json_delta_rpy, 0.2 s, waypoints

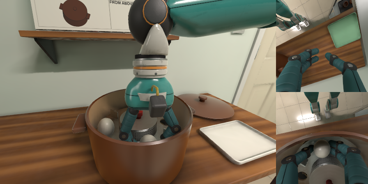R 359 -86 83, -14 3 -99, 16 99 0, 35, tips 0 -28 145, 12 25 147, -12 24 147. L 389 322 208, 0 -1 -100, 47 88 -1, 16, tips 0 17 146, 12 -16 147, -12 -16 146. Base. Head -14 22. Camera 198 -23 275, 90 -23 -37, -24 -97 0

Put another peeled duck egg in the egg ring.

{"right": {"position": {"x": 0.0, "y": -0.1, "z": 0.3}, "grip": 0.35, "thumb": {"thumb_x": 0.0, "thumb_y": -5.3, "thumb_z": 0.2}, "index": {"index_x": 0.0, "index_y": 4.4, "index_z": 0.2}, "middle": {"middle_x": 0.0, "middle_y": 4.5, "middle_z": 0.2}}, "left": {"position": {"x": -0.4, "y": -1.0, "z": 0.2}, "rotation": {"roll": 0.3, "pitch": -0.3, "yaw": -0.3}, "thumb": {"thumb_x": 0.0, "thumb_y": -0.3, "thumb_z": 0.3}, "index": {"index_x": 0.0, "index_y": 0.8, "index_z": -0.8}, "middle": {"middle_x": 0.0, "middle_y": 0.4, "middle_z": 0.0}}, "base": {"forward": -0.1, "left": -0.1, "turn_left": 0.0}, "head": {"pan": 0.1, "tilt": 0.0}}
